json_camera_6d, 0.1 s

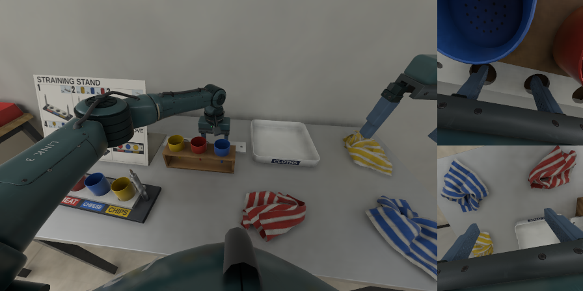R 333 -24 295, 0 73 68, -100 -7 7, 110. L -14 -3 658, 1 73 68, -99 -7 9, 72. Base. Head 6 43. Camera 479, 0 -73 -68
{"right": {"position": [0.333, -0.024, 0.295], "rotation": [-0.098, 0.679, -0.728, -0.995, -0.067, 0.072], "gripper": 0.110}, "left": {"position": [-0.014, -0.003, 0.658], "rotation": [-0.117, 0.677, -0.727, -0.993, -0.075, 0.090], "gripper": 0.072}, "base": [0.000, 0.000, 0.000], "head": [0.098, 0.750]}

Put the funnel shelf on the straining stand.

{"right": {"position": [0.332, -0.024, 0.295], "rotation": [-0.098, 0.679, -0.728, -0.995, -0.067, 0.072], "gripper": 0.110}, "left": {"position": [-0.014, -0.003, 0.657], "rotation": [-0.108, 0.677, -0.728, -0.994, -0.069, 0.083], "gripper": 0.065}, "base": [0.000, 0.000, 0.000], "head": [0.098, 0.750]}
